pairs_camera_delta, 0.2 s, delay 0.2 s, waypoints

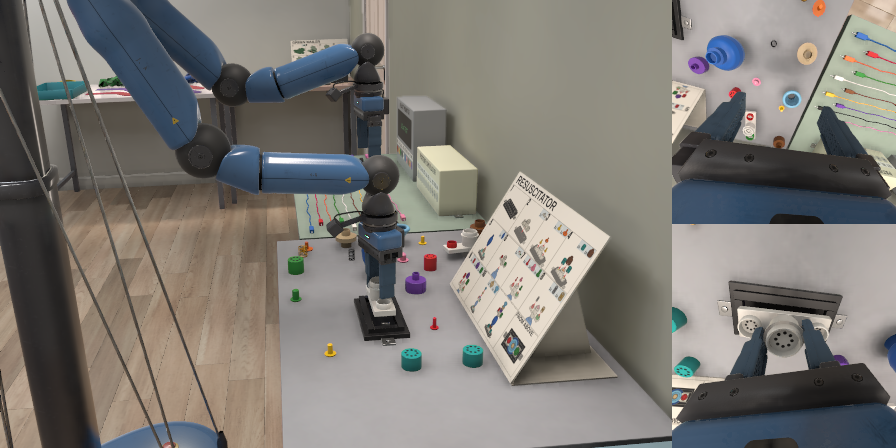R 86 121 1323, 3 94 33, -39 -29 87, 46. L 78 -181 1604, 3 94 33, -20 -32 93, 94. Base. Camera 623, -3 -94 -33

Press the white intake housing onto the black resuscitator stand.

R: position x=+0 y=+3 z=+1 grip=-6 | L: position x=+0 y=+0 z=+0
